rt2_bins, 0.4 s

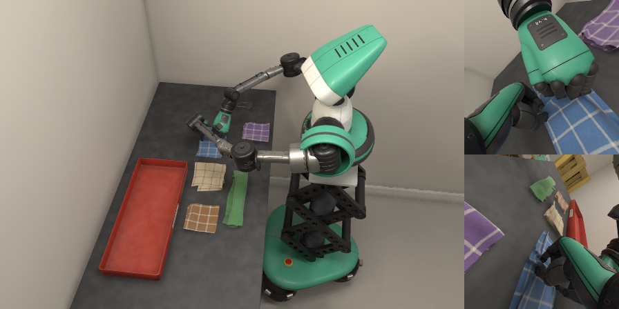R 499 -106 864, 31 2 -95, -9 100 -1, 0, tips 15 40 123, 17 55 124, 6 44 63, -10 43 56, -22 42 51. L 580 -92 865, 7 2 -100, -9 100 2, 0, tips 16 -39 123, 17 -56 124, 6 -45 63, -10 -43 56, -22 -42 51. Base. Camera 150 1208 2229, 15 -66 -74, -98 -21 0

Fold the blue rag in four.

0 128 128 136 128 128 128 255 128 128 128 128 128 128 128 128 128 128 128 128 128 128 127 128 128 136 128 128 128 255 128 128 128 128 128 128 128 128 128 128 128 128 128 128 128 128 128 128
